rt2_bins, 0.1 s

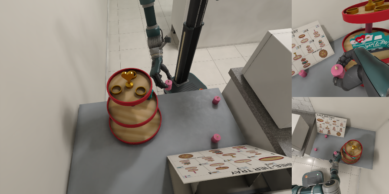R 337 -547 970, 71 29 -65, 38 -93 0, 31, tips 15 24 124, 24 69 125, 7 69 125, -10 43 56, -22 42 51. Base. Camera 740 -886 1579, -51 27 -81, 50 87 -3

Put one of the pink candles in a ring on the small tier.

0 113 124 139 128 128 127 213 128 128 128 128 128 128 128 128 128 128 128 128 128 128 128 128 128 128
